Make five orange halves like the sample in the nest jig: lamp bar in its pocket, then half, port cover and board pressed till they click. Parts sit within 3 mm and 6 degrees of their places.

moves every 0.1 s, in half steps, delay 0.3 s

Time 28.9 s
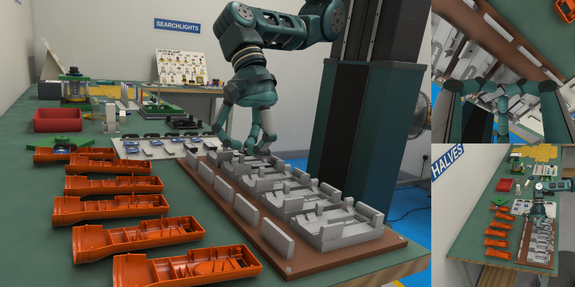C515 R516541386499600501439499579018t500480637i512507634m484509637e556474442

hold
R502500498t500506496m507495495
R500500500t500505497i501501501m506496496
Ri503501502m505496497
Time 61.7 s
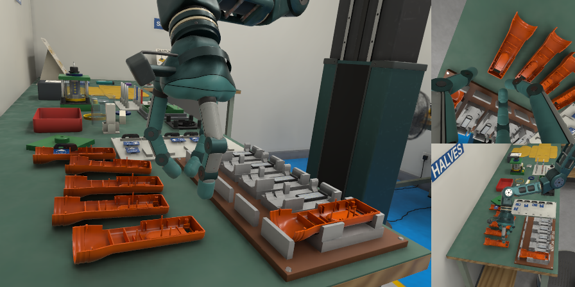C515 R488534340494600497452500588040t500440653i511506652m489506652e524465407

hold
hold
R508528504
R514556508
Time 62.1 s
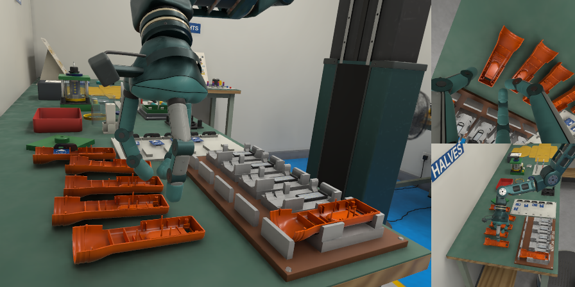C515 R481535339494600496451500587040t500440653i511506652m489506652e520462404

R514564508
R508554504
R504542504
R502528502
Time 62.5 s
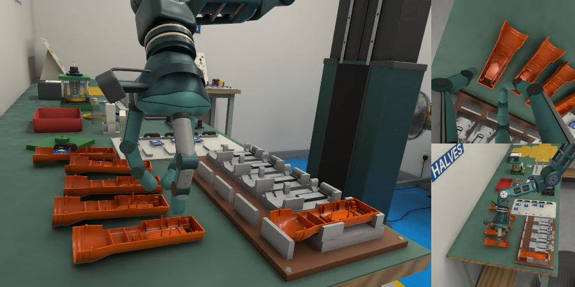C515 R483541340493600497452500587040t500440653i511506652m489506652e520462404

R502516498
R502508496
hold
hold
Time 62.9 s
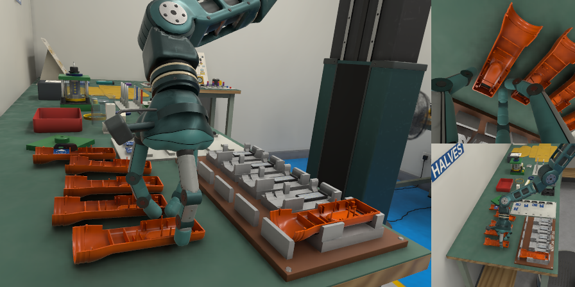C515 R484550341493600497452500587040t500440653i511506652m489506652e518460401

hold
Rt500514500i498499500m502499500
hold
hold
Rt500511499i498499500m502499500
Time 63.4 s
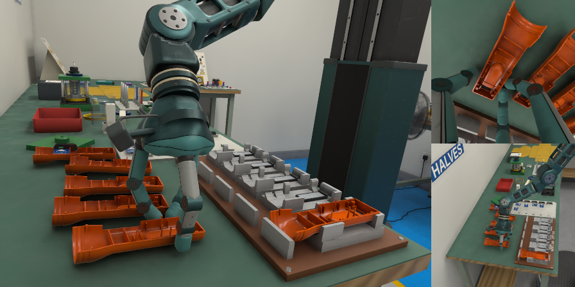C515 R485551340493600496451500587040t500440653i511506652m489506652e517459400

R500502500t500516498i496498499m504498499
Rt500520496i495497498m505497498
Rt500522496i494496497m507496497
Rt500523496i493496496m508496496
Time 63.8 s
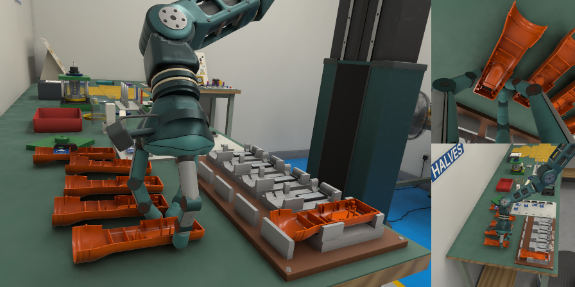C515 R485551340493600496452500587034t500448653i510506653m490506653e517459400

Rt500523495i491495495m509495495
hold
hold
R500480500
R500456500
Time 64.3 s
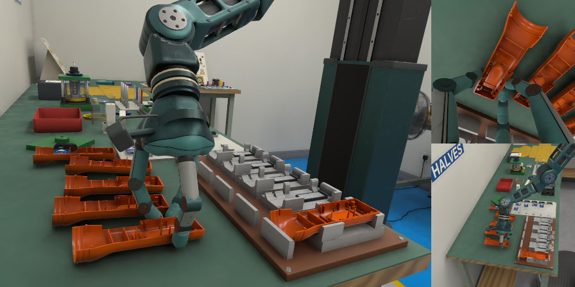C515 R485551340493600496452500587032t500450653i510506653m490506653e517459400

R504428502
R514414510
R553436528502502498500
R594470547502504496500
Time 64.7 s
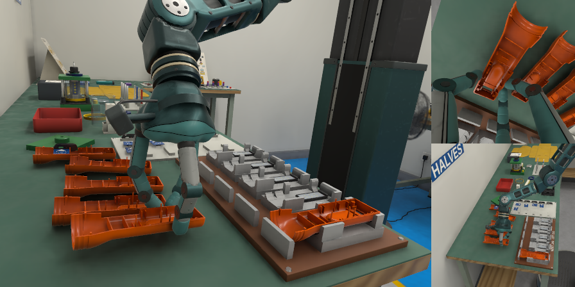C515 R485545340493600496451500587032t500450653i510506653m490506653e519461403

R614492556502504496500
R618496560504504496500
R616498560504504494500
R614500558
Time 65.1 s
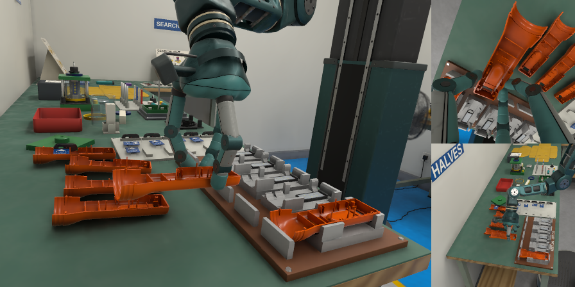C515 R498534347495600497453500588032t500450653i510506653m490506653e531469414

R608500555502502494500
R598500549502504494500
R571500536
R543500523
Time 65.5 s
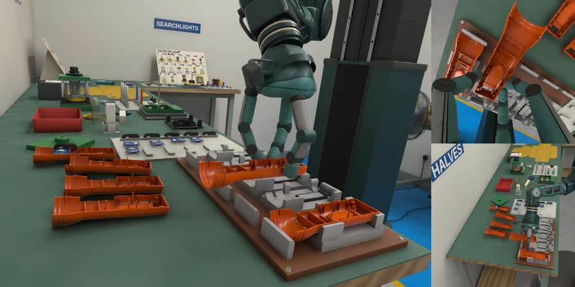C515 R523533360497600499455500589032t500450653i510506653m490506653e547474432

R518500509502500498500
hold
hold
R500500500
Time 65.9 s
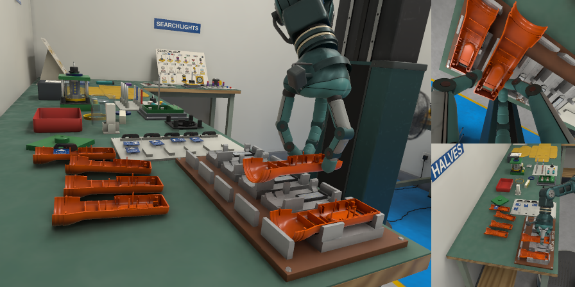C515 R537533367500600500457500590032t500450653i510506653m490506653e552474444

R502502500
R500512500502500496500
R500522498504500492500
R500526498
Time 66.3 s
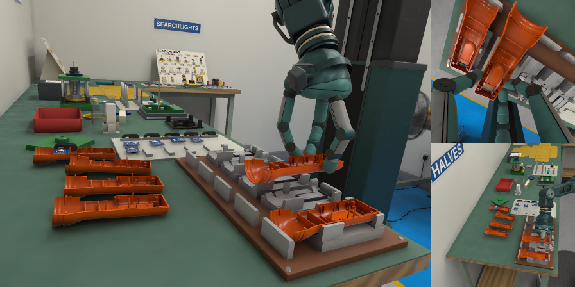C515 R537533367500600500457500590032t500450653i510506653m490506653e552474444

R498526498
R498524500
R500522500498500502500
R502524500496500504500
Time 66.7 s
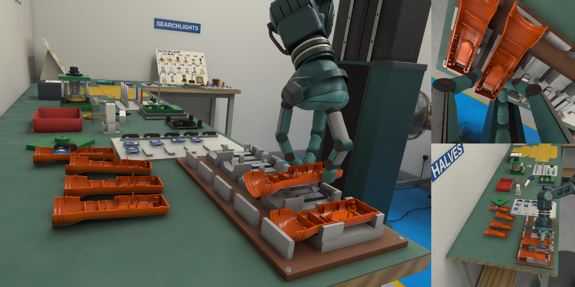C515 R537537367504600502457500590032t500450653i510506653m490506653e552474442

R502526502496500506500
R502520502
R500510500
R500506500
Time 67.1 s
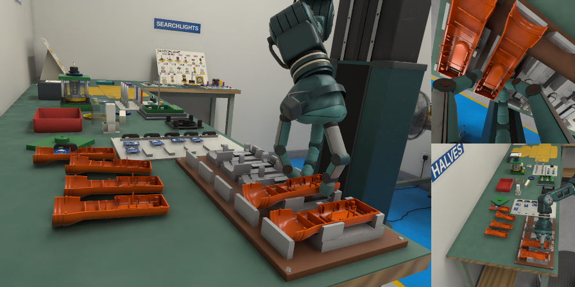C515 R537543366502600501457500590032t500450653i510506653m490506653e552474442

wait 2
Rt500484499i501501499m499500499
Rt500479498
hold
Rt500493499
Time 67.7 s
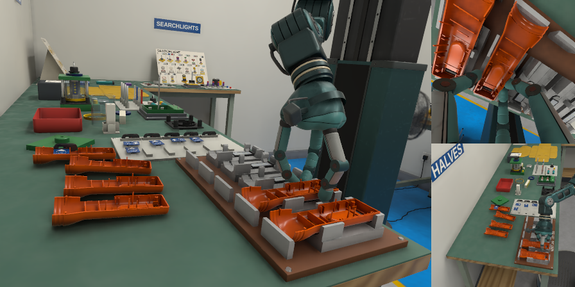C515 R537545366501600500457500590032t500450653i510506653m490506653e552474443

Rt500506501
Rt500514502
hold
Rt500503501
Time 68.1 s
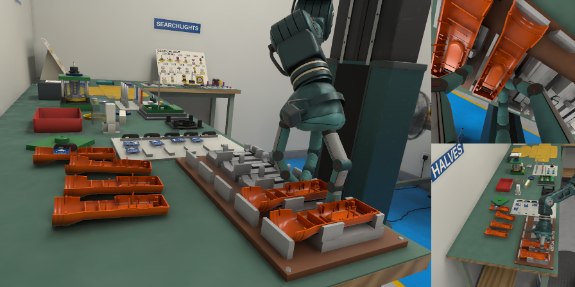C515 R537545367501600500457500590045t500432651i511506652m490506652e552474443

Rt500497500
hold
hold
R502498500i501500500
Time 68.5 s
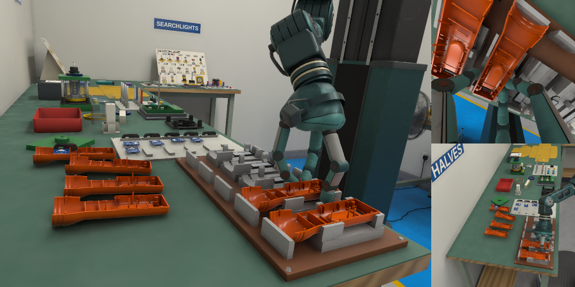C515 R537545367501600500457500590037t500444653i511506652m490506652e552474443

R500494502
R500480502
R496462500m499500499
R480450497500500502500
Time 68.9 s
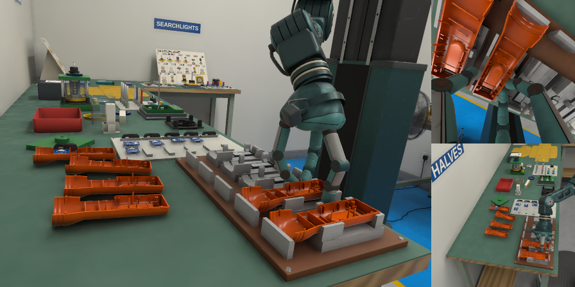C515 R537545367501600500457500590040t500441653i511506652m490506652e552474443

R456448493
R422466487500500502500
R395488479498500504500
R383500478
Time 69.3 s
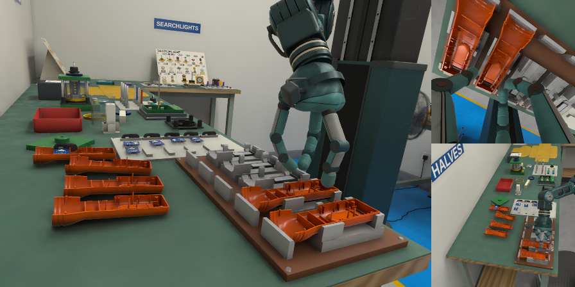C515 R534537367500600500457500590040t500441653i511507652m489506651e552474444

R381502480500500504500
R379500480498500504500
R381500480498500506500
R383500480
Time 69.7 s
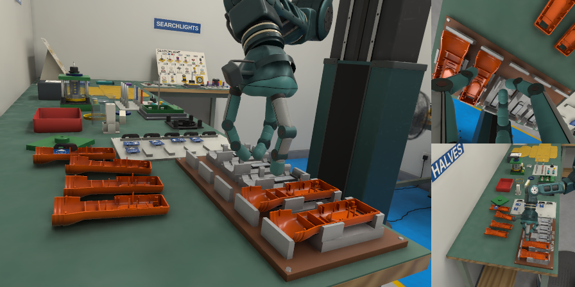C515 R515534363498600499457501590041t500441653i511507652m489506651e547474433

R385498480498500504500
R391498482498500504500
R403500483498500504500
R434504488
